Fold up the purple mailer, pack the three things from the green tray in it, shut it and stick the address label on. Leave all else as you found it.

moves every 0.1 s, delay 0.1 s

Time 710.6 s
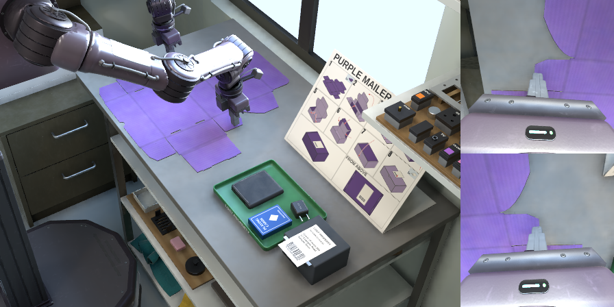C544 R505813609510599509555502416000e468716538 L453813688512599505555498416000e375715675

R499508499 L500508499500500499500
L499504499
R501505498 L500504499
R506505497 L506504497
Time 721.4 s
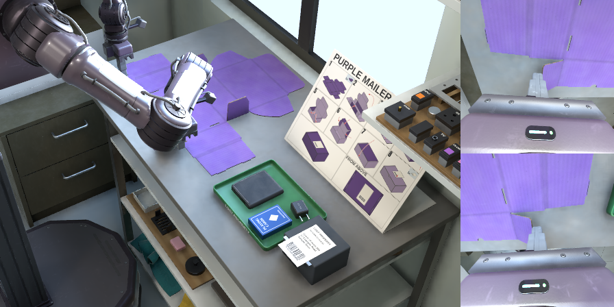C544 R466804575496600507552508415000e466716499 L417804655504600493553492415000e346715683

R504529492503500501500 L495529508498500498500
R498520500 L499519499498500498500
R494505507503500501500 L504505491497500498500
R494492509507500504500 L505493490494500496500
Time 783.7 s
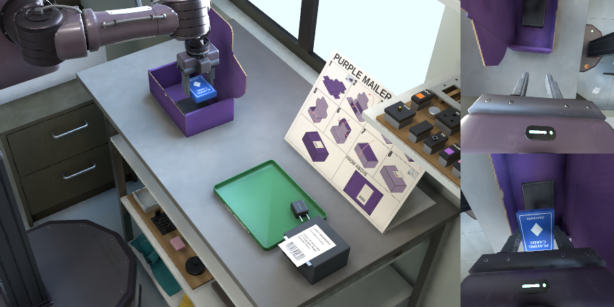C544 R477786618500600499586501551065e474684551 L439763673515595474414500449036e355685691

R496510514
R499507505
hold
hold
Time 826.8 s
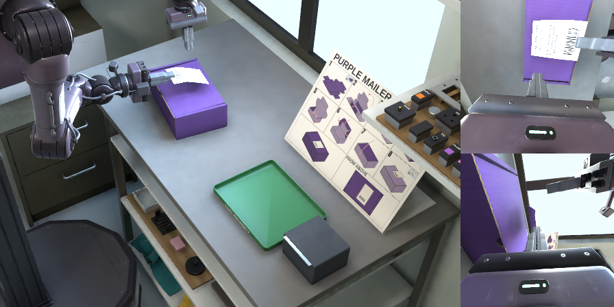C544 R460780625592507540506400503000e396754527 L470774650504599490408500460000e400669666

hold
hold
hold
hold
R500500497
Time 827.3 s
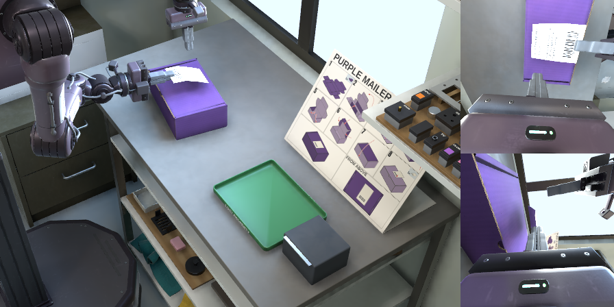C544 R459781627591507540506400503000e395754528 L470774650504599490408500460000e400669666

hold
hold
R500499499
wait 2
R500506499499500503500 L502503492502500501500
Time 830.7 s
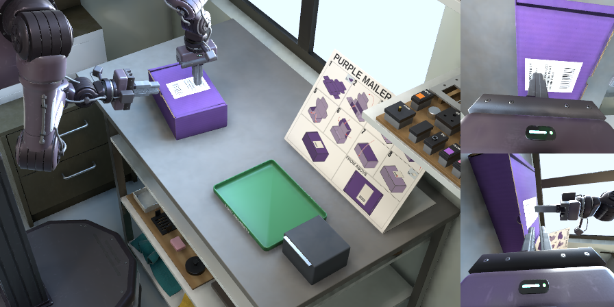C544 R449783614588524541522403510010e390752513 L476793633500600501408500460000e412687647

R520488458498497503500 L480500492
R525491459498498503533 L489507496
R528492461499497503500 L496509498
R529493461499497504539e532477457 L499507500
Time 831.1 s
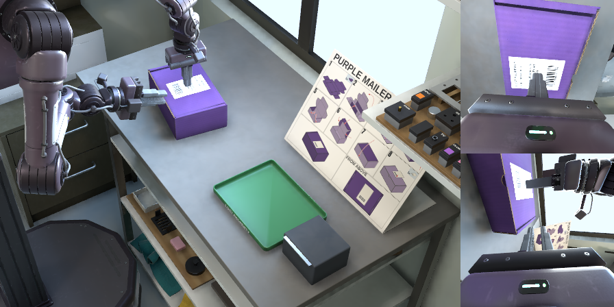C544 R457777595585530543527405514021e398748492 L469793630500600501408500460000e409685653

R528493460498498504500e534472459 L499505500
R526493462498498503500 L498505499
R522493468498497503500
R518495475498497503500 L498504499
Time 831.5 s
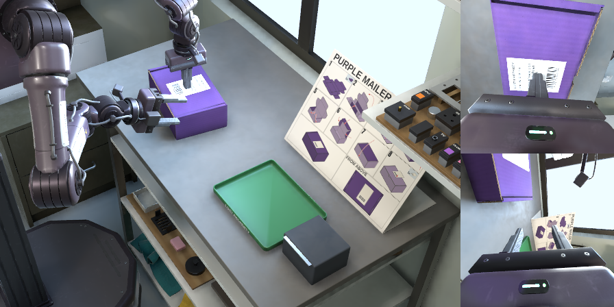C544 R470774578581536546531407518060e412735473 L469794630500600501408501460000e410686653

R513497483498497503500 L496498499
R507498489498498504500 L492492497
R502498495 L483490494
L475492490
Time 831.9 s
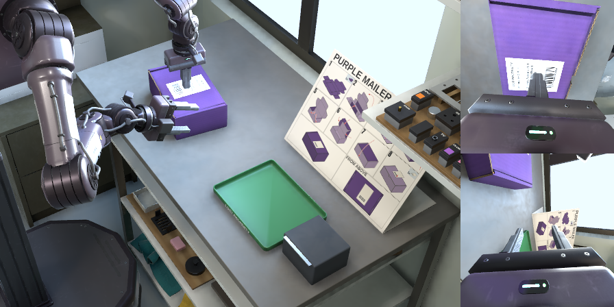C544 R476773569577542549536409522060e422722464 L468793629500600501408500460000e409685654

L479500492
L489507496
L496510498
L499508500
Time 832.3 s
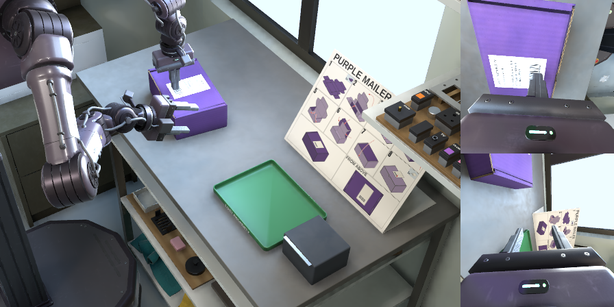C544 R476773569577542548536409522060e423722463 L460793626500600501408500460000e406684659

L499505501
L499505501
hold
hold
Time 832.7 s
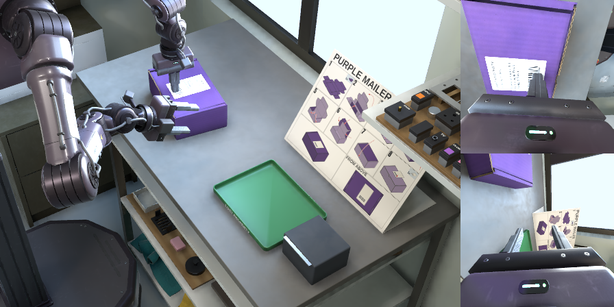C544 R476773569577542548536409522060e423722464 L460795626500600501408500460000e406685658

hold
hold
hold
R499499502
hold
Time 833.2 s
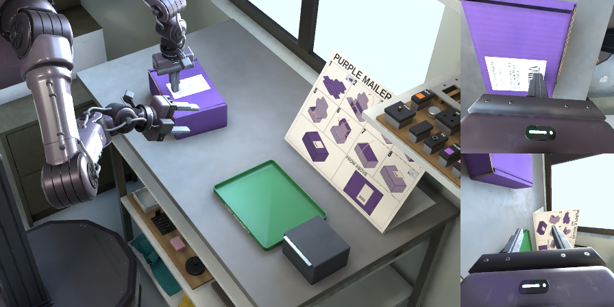C544 R476773569577542548536409522060e423722464 L460795626500600501408500460000e406685658

hold
hold
L497493502
L496481505e496486507
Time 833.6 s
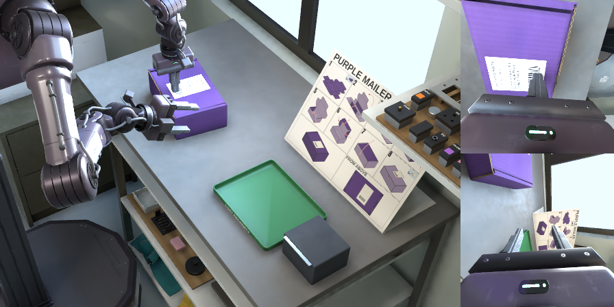C544 R476773569577542548536409522060e423722464 L460794626500600501408500460000e406685658

L492468511499500500500e491476515
L485463517498500499519
L479467523497500499500
L475473528496500499540
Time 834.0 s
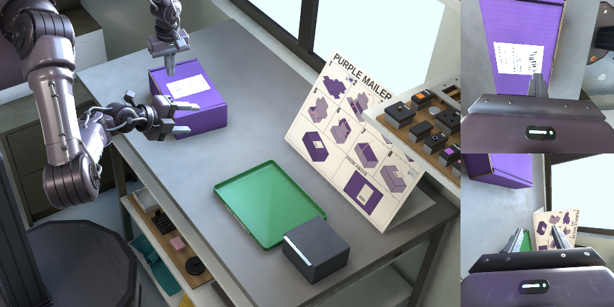C544 R476773569577542548536409522060e423722464 L456781632501600499408500460000e401677665

L475477530495500498500
L474479531495500498540
L474479530495500498537e460487524
L474479529496500498500
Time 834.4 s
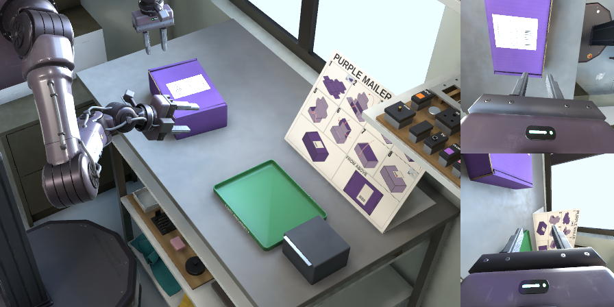C544 R476773570577542548536409522060e423722464 L446772643503600493408500460038e384670680

L478482525496500498500
L483486519495500498500
L489491512495500499500
L493495506496500499500
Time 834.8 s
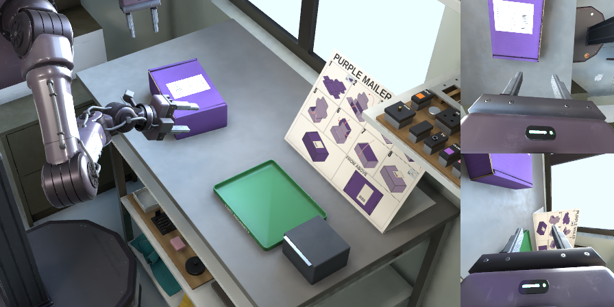C544 R476773570577542548536409522060e423722464 L436764655507599485408501460060e367667687

L497497503498500499500
hold
hold
hold
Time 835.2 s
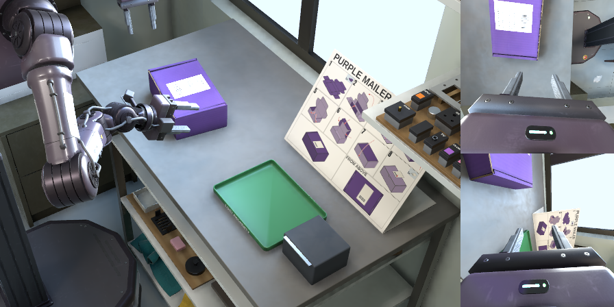C544 R476773570577542548536409522060e423722464 L435763656508598482408500460060e363667689

hold
hold
L499500499
hold
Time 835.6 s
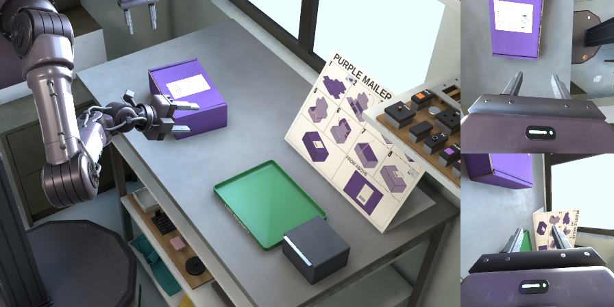C544 R476773570577542548536409522060e423722464 L435763656508598482408500460060e363667689

hold
hold
hold
hold
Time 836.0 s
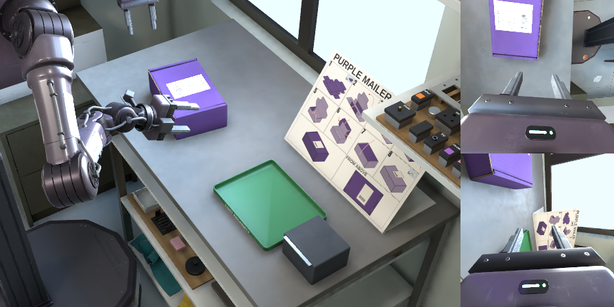C544 R476773570577542548536409522060e423722464 L435763656508598482408500460060e363667689

done
